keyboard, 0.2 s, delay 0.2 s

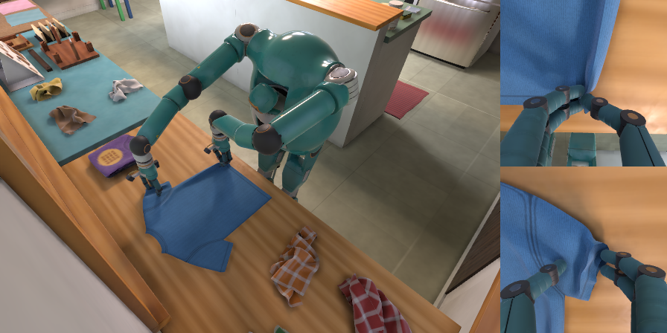R -395 962 743, -2 100 -4, -70 1 71, 45, tips 0 -32 146, 12 30 147, -12 30 147. L -125 952 886, -1 100 0, -69 -1 73, 0, tips 0 5 142, 12 -6 144, -12 -7 145. Base. Camera 1761, 0 74 67, 100 0 0

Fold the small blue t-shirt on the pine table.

R> f2
